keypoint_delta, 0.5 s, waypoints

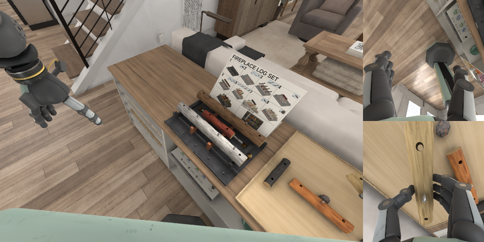R 698 622 110, 0 100 0, -99 0 -17, 32, tips 0 -25 144, 23 25 146, 0 25 147, -23 25 146. L -315 352 276, 0 100 0, 100 0 -8, 126, tips 0 76 145, 23 -74 147, 0 -74 147, -23 -74 147. Base. Camera 735, 0 80 61, 100 0 0

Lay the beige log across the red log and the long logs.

R338474619482501484512500517t500529487i500483495m500482494r500483495 L500500500500500500500500500 B500500500
